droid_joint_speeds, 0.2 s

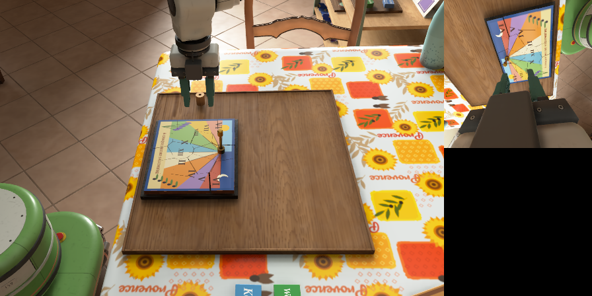R joints -64 79 105 127 -72 -85 25, 634 0 187, 0 0 -100, -100 1 0, 40. Torso joints 490. Base. Camera 730 -780 759, -5 74 -68, 100 3 -4

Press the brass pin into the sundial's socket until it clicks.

done
